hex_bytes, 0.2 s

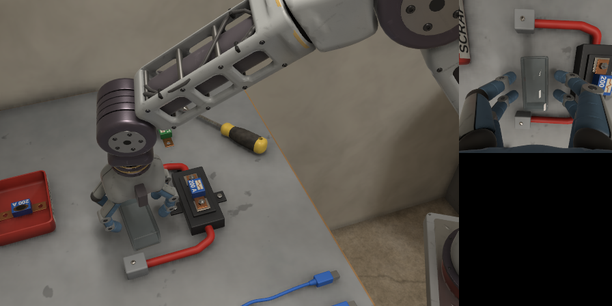R -155 673 550, -10 97 20, 92 1 40, 61, tips 18 -39 146, 18 38 147, -18 39 147, -18 -39 147. Base. Camera 715, 0 70 71, 100 0 0

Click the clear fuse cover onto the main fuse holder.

7DC8058A380080080081B800800800800800800800800800800800800800800800
